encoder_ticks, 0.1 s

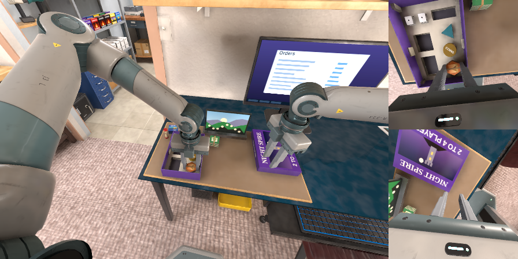R joints 101 44 -104 122 -86 81 -34, 504 -198 117, -1 0 -100, -93 -36 0, 36. L joints 108 23 -126 124 89 -57 100, 465 94 41, 0 0 -100, 6 -100 0, 41. Torso joints 610. Base. Camera 136 15 588, 70 14 -70, 19 -98 0
3197,2550,867,3441,1064,2965,1660,36,3280,2305,617,3460,3058,1398,3188,41,610,0,0,2048

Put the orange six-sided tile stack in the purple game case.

3197,2550,867,3441,1064,2965,1660,36,3280,2305,617,3461,3059,1398,3187,51,610,0,0,2048
